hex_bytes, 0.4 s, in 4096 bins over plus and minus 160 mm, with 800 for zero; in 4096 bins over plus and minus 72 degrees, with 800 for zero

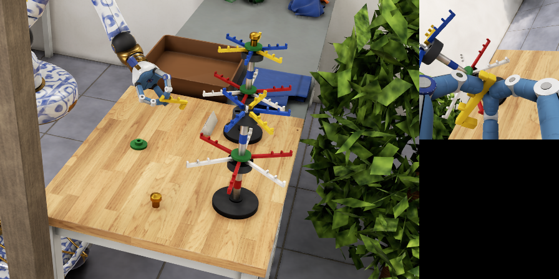R -67 844 1469, 55 33 -77, -47 88 5, 6, tips 0 -16 132, 6 6 131, -6 6 130. Base. Camera 1132, 4 55 84, 100 -7 0

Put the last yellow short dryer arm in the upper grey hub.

871451AE78C2A02997FFF800800800800800800800800800800800800
